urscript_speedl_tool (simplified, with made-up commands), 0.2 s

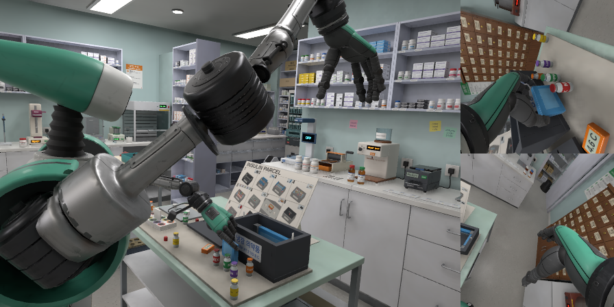R 238 -33 669, 0 100 0, 93 1 38, 96, tips 15 -12 123, 21 106 124, 4 106 125, -13 107 122, -28 104 102. L 14 444 979, 51 81 29, -49 0 87, 50, tips 16 -3 124, 14 -91 125, 6 -43 68, -10 -40 60, -21 -40 54. Base. Camera 523, 1 15 99, 100 -4 0

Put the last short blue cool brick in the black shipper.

right: speedl(in_tool([0.000, 0.000, 0.000, 0.00, 0.00, 0.00]), a=5)
right: rq_move(0)
right: set_thumb([0.000, 0.000, 0.000])
right: set_index([0.000, 0.000, 0.000])
right: set_middle([0.000, 0.000, 0.000])
right: set_ring([0.000, 0.000, 0.000])
right: set_little([0.000, 0.000, 0.000])
left: speedl(in_tool([-0.082, 0.027, -0.161, 0.11, 0.00, 0.16]), a=5)
left: rq_move(162)
left: set_thumb([0.000, 0.000, 0.000])
left: set_index([0.000, 0.000, 0.000])
left: set_middle([0.000, 0.000, -0.007])
left: set_ring([0.000, -0.003, -0.006])
left: set_little([-0.001, -0.003, -0.005])
set_base([0.000, 0.000, 0.00])
